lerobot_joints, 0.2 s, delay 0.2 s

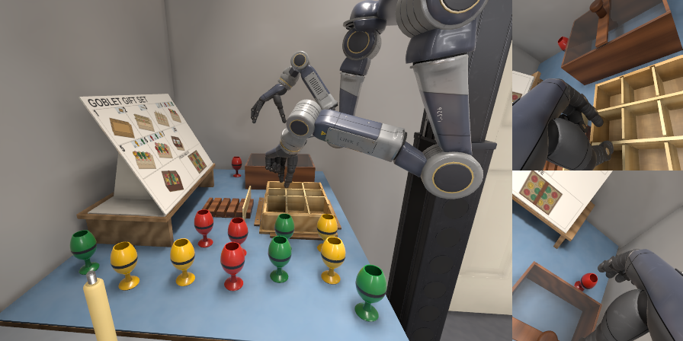R joints 28 12 -5 132 15 -108 -13, 383 -277 253, 0 0 -100, 100 0 0, 96, tips 15 -12 123, 21 106 124, 4 106 125, -13 107 122, -28 104 102. L joints 3 -10 -22 113 27 -75 -50, 325 4 104, 4 -7 -100, -39 92 -8, 10, tips 15 -29 124, 16 -65 125, 6 -43 74, -10 -40 66, -21 -39 59. Torso joints 684. Base. Camera 340 719 364, 9 -95 -30, -100 -9 -1
{"right_j1.pos": 28.2, "right_j2.pos": 12.4, "right_j3.pos": -5.5, "right_j4.pos": 131.6, "right_j5.pos": 15.1, "right_j6.pos": -108.4, "right_j7.pos": -13.3, "right_grip.pos": 100, "right_thumb_x.pos": 14.9, "right_thumb_y.pos": -12.0, "right_thumb_z.pos": 123.1, "right_index_x.pos": 21.1, "right_index_y.pos": 105.6, "right_index_z.pos": 124.2, "right_middle_x.pos": 3.9, "right_middle_y.pos": 106.3, "right_middle_z.pos": 125.3, "right_ring_x.pos": -12.5, "right_ring_y.pos": 106.7, "right_ring_z.pos": 121.6, "right_little_x.pos": -28.2, "right_little_y.pos": 104.4, "right_little_z.pos": 102.2, "left_j1.pos": 3.0, "left_j2.pos": -9.8, "left_j3.pos": -21.7, "left_j4.pos": 112.8, "left_j5.pos": 27.2, "left_j6.pos": -75.3, "left_j7.pos": -49.7, "left_grip.pos": 11, "left_thumb_x.pos": 15.4, "left_thumb_y.pos": -28.9, "left_thumb_z.pos": 123.9, "left_index_x.pos": 15.5, "left_index_y.pos": -65.1, "left_index_z.pos": 125.1, "left_middle_x.pos": 5.9, "left_middle_y.pos": -43.3, "left_middle_z.pos": 74.5, "left_ring_x.pos": -9.7, "left_ring_y.pos": -39.7, "left_ring_z.pos": 65.7, "left_little_x.pos": -21.4, "left_little_y.pos": -39.0, "left_little_z.pos": 59.4, "t1.pos": 683.8, "forward.pos": 0.0, "left.pos": 0.0, "turn_left.pos": 0.0}

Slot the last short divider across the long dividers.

{"right_j1.pos": 28.3, "right_j2.pos": 12.4, "right_j3.pos": -5.5, "right_j4.pos": 131.5, "right_j5.pos": 15.2, "right_j6.pos": -108.4, "right_j7.pos": -13.3, "right_grip.pos": 100, "right_thumb_x.pos": 14.9, "right_thumb_y.pos": -12.0, "right_thumb_z.pos": 123.1, "right_index_x.pos": 21.1, "right_index_y.pos": 105.6, "right_index_z.pos": 124.3, "right_middle_x.pos": 3.9, "right_middle_y.pos": 106.3, "right_middle_z.pos": 125.3, "right_ring_x.pos": -12.6, "right_ring_y.pos": 106.7, "right_ring_z.pos": 121.6, "right_little_x.pos": -28.2, "right_little_y.pos": 104.3, "right_little_z.pos": 102.2, "left_j1.pos": 2.9, "left_j2.pos": -10.0, "left_j3.pos": -25.8, "left_j4.pos": 112.8, "left_j5.pos": 14.8, "left_j6.pos": -66.0, "left_j7.pos": -29.4, "left_grip.pos": 11, "left_thumb_x.pos": 15.5, "left_thumb_y.pos": -28.8, "left_thumb_z.pos": 123.9, "left_index_x.pos": 15.4, "left_index_y.pos": -65.4, "left_index_z.pos": 125.1, "left_middle_x.pos": 6.2, "left_middle_y.pos": -43.2, "left_middle_z.pos": 74.1, "left_ring_x.pos": -9.7, "left_ring_y.pos": -39.7, "left_ring_z.pos": 65.7, "left_little_x.pos": -21.1, "left_little_y.pos": -39.1, "left_little_z.pos": 59.0, "t1.pos": 683.8, "forward.pos": -0.1, "left.pos": 0.1, "turn_left.pos": 0.0}
